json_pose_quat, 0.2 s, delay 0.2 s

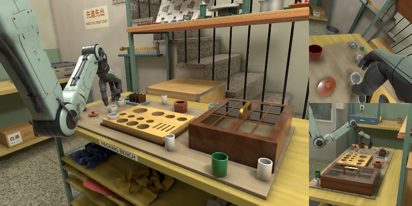R 595 192 79, 0 0 -100, 98 18 0, 64, tips 19 14 149, 31 98 150, 8 97 150, -13 48 79. Base. Camera -151 -499 351, 82 49 -29, 50 -87 -5
{"arm": {"position": [0.595, 0.192, 0.079], "rotation": [0.001, 0.639, 0.769, -0.003], "gripper": 0.064, "thumb": [0.019, 0.014, 0.149], "index": [0.031, 0.098, 0.150], "middle": [0.008, 0.097, 0.150], "ring": [-0.013, 0.048, 0.079]}, "base": [0.000, 0.000, 0.000]}

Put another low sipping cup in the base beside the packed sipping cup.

{"arm": {"position": [0.595, 0.192, 0.078], "rotation": [0.001, 0.639, 0.769, -0.001], "gripper": 0.062, "thumb": [0.019, 0.015, 0.149], "index": [0.031, 0.096, 0.150], "middle": [0.008, 0.095, 0.150], "ring": [-0.013, 0.049, 0.080]}}
